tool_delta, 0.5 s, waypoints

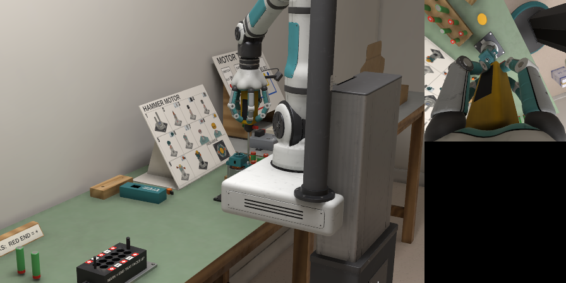R 111 477 1936, 0 100 0, -53 1 -85, 38, tips 0 -28 145, 25 -8 145, 15 22 145, -14 23 145, -25 -8 145. Base. Camera 1594, 0 27 96, 100 0 0

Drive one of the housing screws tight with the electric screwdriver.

R499498500500500500485t500543466i449514446m478455454r522454454l551515444 B500500500
